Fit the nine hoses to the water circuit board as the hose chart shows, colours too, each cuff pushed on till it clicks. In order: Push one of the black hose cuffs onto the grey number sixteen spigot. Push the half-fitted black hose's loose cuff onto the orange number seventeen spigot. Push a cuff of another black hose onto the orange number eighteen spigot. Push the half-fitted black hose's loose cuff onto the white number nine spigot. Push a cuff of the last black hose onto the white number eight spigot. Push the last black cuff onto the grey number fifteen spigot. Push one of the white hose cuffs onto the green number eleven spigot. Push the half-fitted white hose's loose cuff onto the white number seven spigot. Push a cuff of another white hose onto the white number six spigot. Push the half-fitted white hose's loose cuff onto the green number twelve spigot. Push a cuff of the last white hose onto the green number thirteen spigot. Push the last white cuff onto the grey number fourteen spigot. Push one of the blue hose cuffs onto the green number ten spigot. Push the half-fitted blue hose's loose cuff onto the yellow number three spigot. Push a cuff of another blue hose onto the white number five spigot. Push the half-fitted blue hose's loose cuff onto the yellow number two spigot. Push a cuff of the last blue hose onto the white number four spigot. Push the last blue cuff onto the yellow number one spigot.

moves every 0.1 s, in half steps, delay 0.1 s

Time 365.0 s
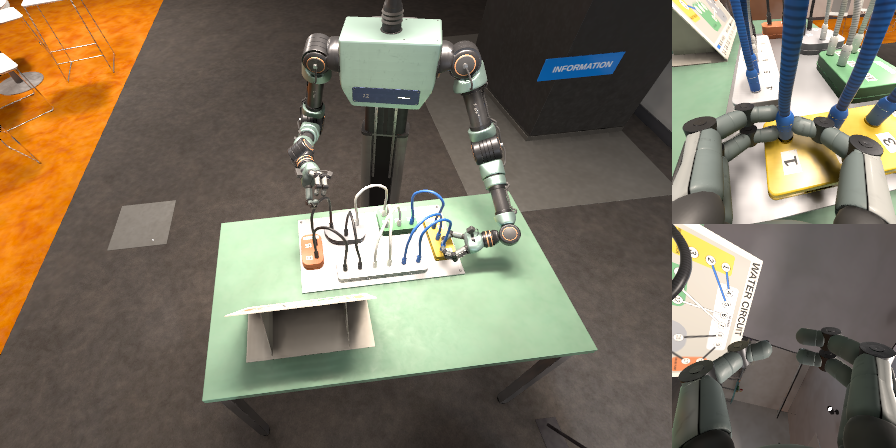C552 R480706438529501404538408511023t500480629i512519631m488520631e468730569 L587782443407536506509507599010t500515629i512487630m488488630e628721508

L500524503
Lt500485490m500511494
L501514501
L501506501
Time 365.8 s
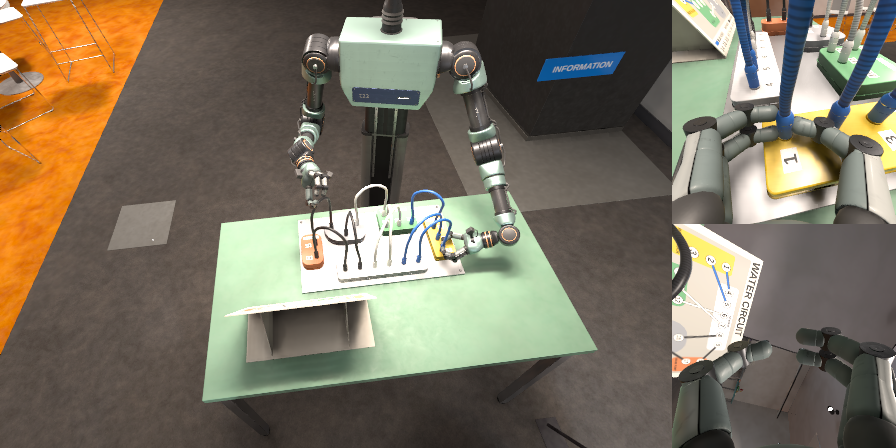C552 R480706438529501404538408510023t500480629i512519631m488520631e468731569 L587783443407537506509506599010t500515629i512487630m488488630e628722508

hold
Lt500489493i500510495m500509495
Lt500496498i500504499m500503499
Lt500501500i500499500m500499500
L499496501t500502500i500498500m500498500
Lt500503500i500497500m500496500
Lt500504500i500496499m500495500
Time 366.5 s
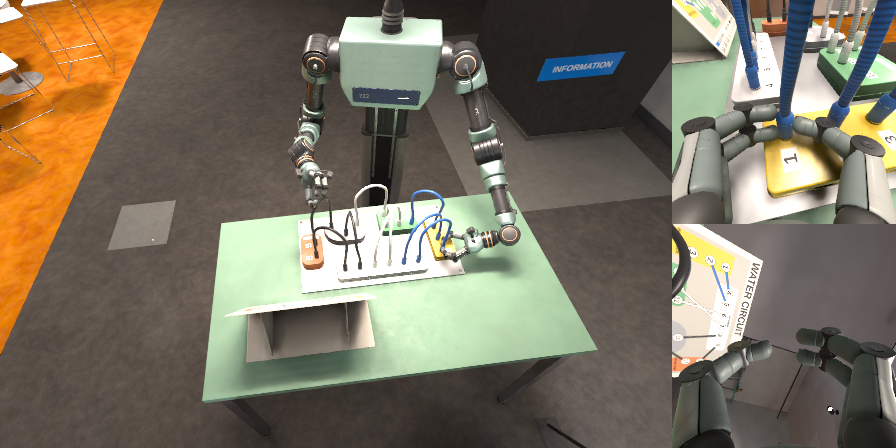C552 R480706438529501404538408511023t500480629i512519631m488520631e468730569 L587782443407537506509507599013t500517629i512485631m488487630e628721508

Lt500504500i500496500m500495500
Lt500502500m500496500
hold
hold
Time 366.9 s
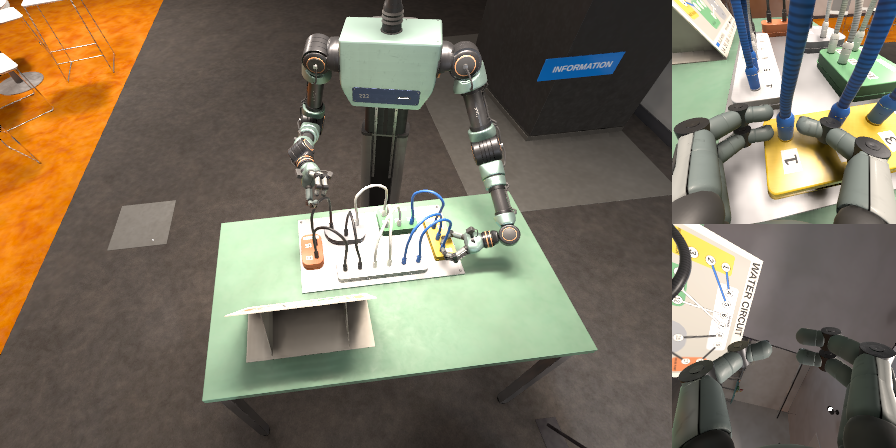C552 R480706438529501404538408510023t500480629i512519631m488520631e468730569 L587782443407537506509507599022t500521629i512482630m488482630e628722508

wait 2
L501498501
L513494501
L527488500
L544480497
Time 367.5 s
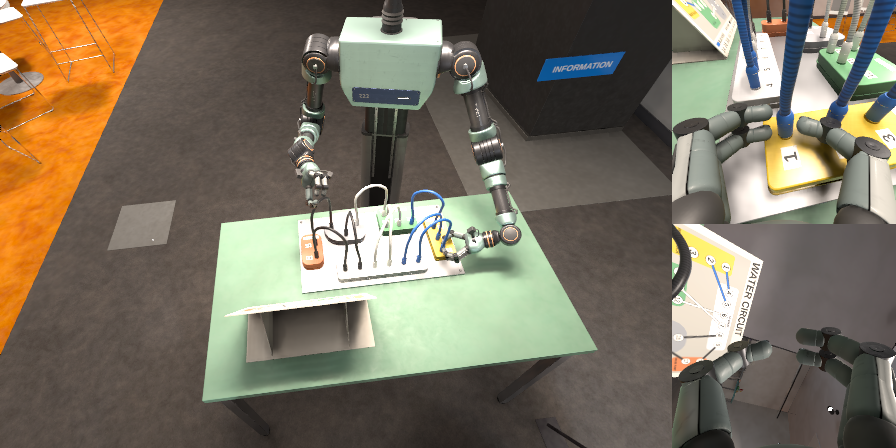C552 R480706438529501404538408510023t500480629i512519631m488520631e468730569 L589782443407537506509507599023t500521629i512481630m488481630e628721508

L552470488496500499500
L536450467484498494500
L511436450473496488500
L489428444464494486500
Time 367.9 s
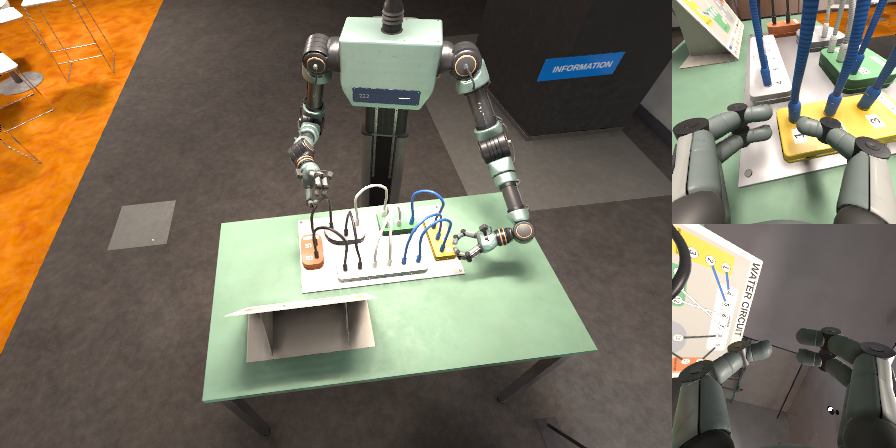C552 R480706438529501404538408510023t500480629i512519631m488520631e468730569 L597775438408540502508513599023t500521629i512481630m488481630e634718507

L478428444463492487500
L470430447463490490500
L468432452461488492500
L466434457461488492500
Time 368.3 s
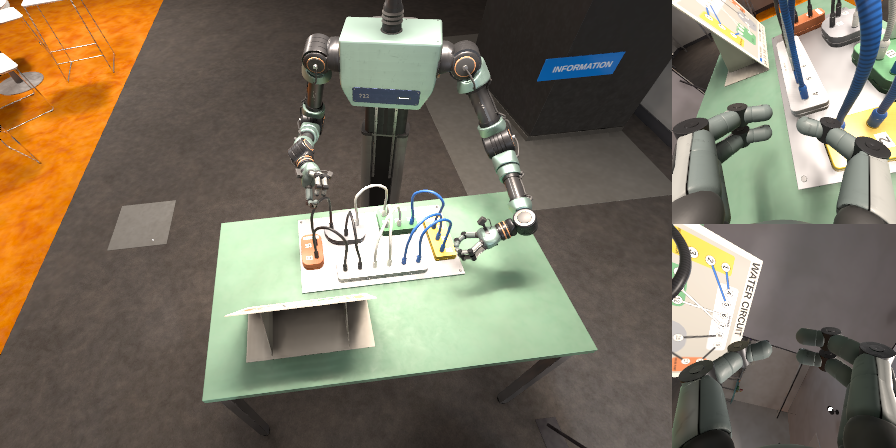C552 R480706438529501404538408511023t500480629i512519631m488520631e468730569 L592761426413546486505538593023t500521629i512481630m488481630e638717512

L463434463461490492500
L459432468463490490500
L458432472461488489500
L457432476463486490500
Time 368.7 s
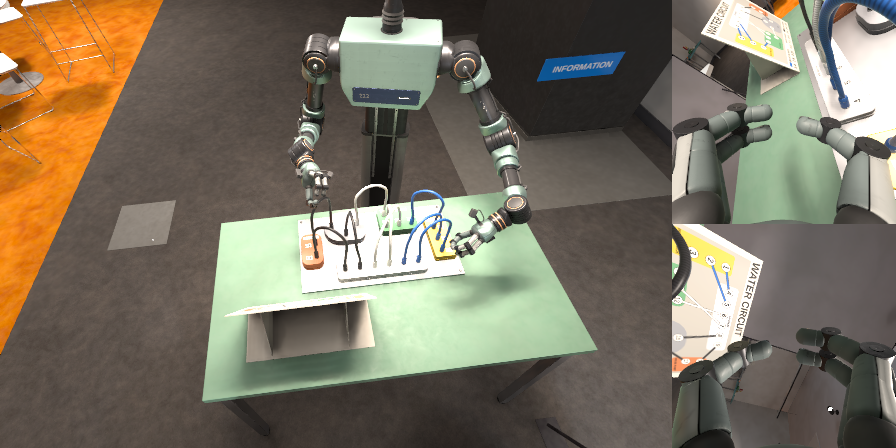C552 R480706438529501404538408511023t500480629i512519631m488520631e468730569 L585747418418546467502561580023t500521629i512481630m488481630e640717516

L457432482464488489500
L457432488464488489500
L456430492463486490500
L455432499463486493500
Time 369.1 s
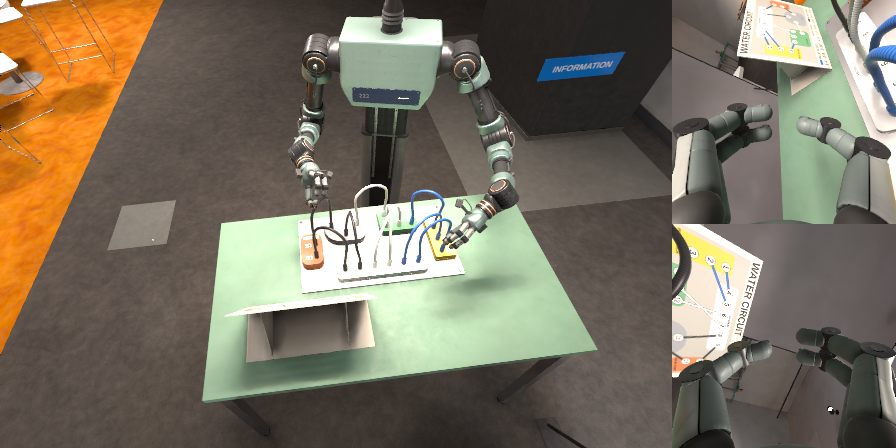C552 R480706438529501404538408510023t500480629i512519631m488520631e468730569 L576733413425541448501579561023t500521629i512481630m488481630e639719520

L454432506463486493500
L454430515462486494500
L454432520462486497500
L454438529462488497500
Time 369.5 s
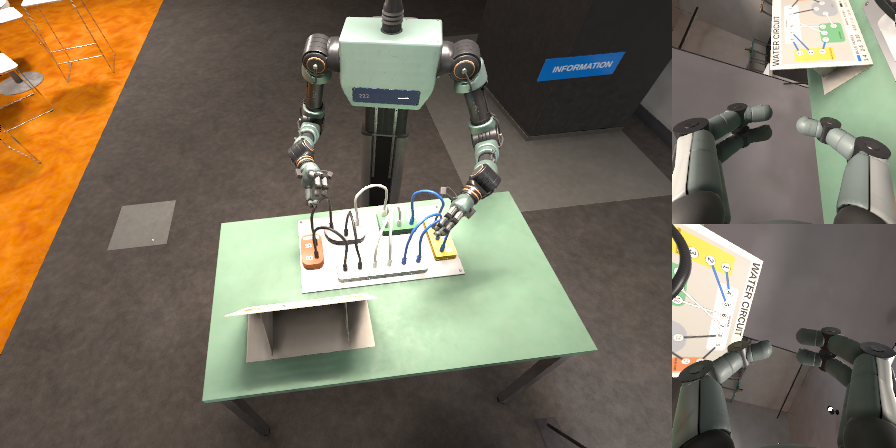C552 R480706438529501404538408510023t500480629i512519631m488520631e468730569 L567719414433528432500592538023t500521629i512481630m488481630e633724526

L456446536463490499500
L463456540465490500500
L470466538469490501500
L477476533475492501500
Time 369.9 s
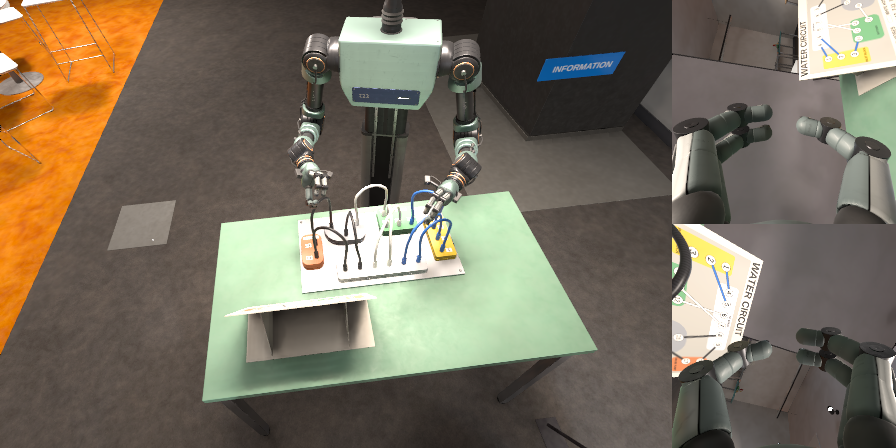C552 R480706438529501404538408510023t500480629i512519631m488520631e468730569 L559709421439510422499599514023t500521629i512481630m488481630e618730536

L485484525483494501500
L493492513
hold
hold
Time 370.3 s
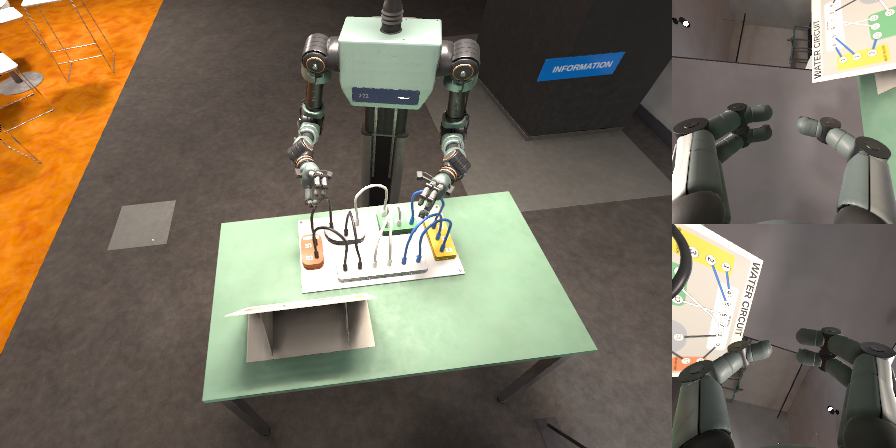C552 R480706438529501404538408511023t500480629i512519631m488520631e468731569 L556706425442502419498600504023t500521629i512481630m488481630e607732545

hold
hold
L502498504
hold
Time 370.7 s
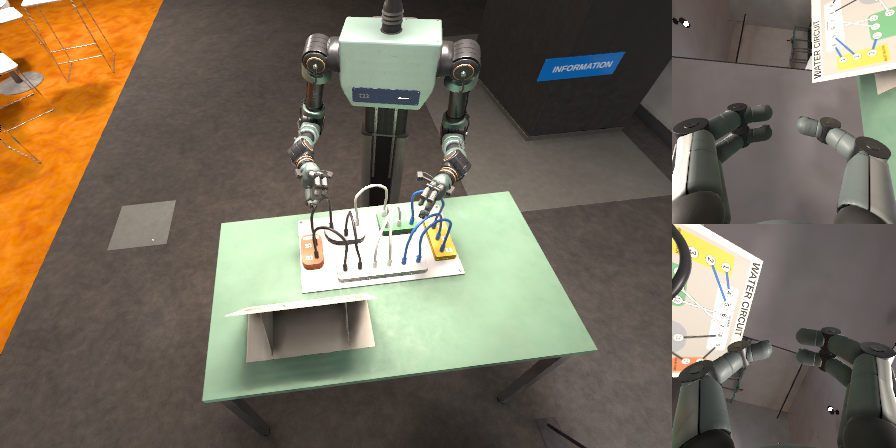C552 R480706438529501404538408510023t500480629i512519631m488520631e468731569 L556706425442502419498600504023t500521629i512481630m488481630e607732545

L502498504
hold
hold
hold
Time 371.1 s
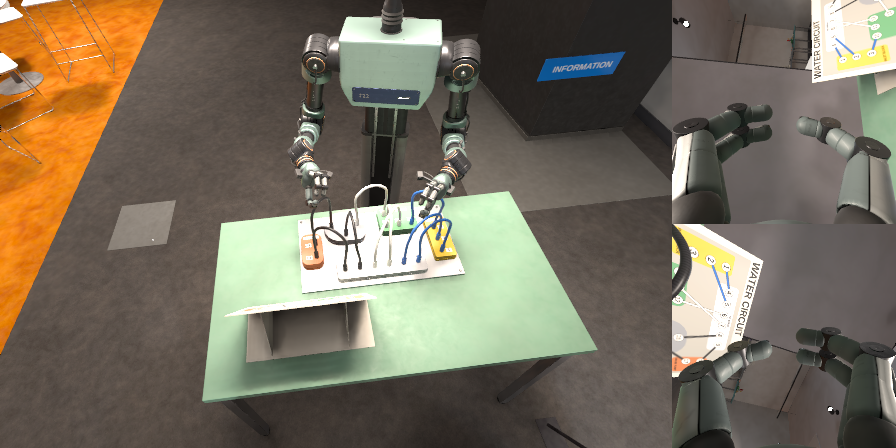C552 R480706438529501404538408510023t500480629i512519631m488520631e468730569 L557706425442502419498600504023t500521629i512481630m488481630e608731545

hold
hold
hold
hold
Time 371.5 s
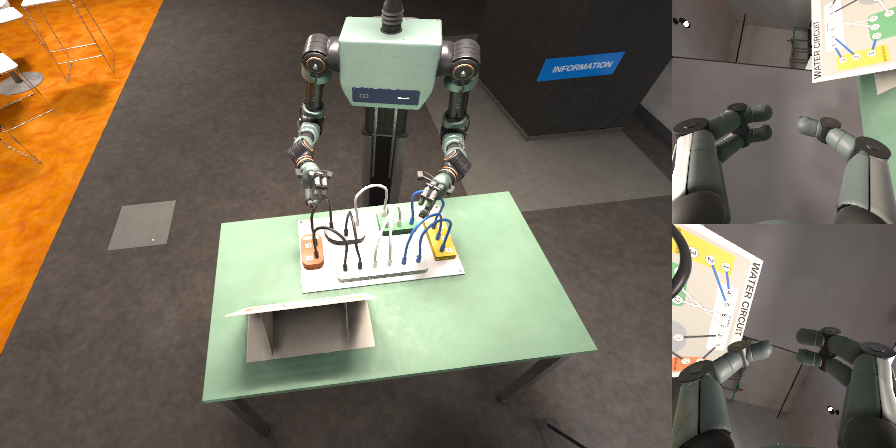C552 R480706438529501404538408511023t500480629i512519631m488520631e468730569 L556706425441502419498600504023t500521629i512481630m488481630e608731546

done
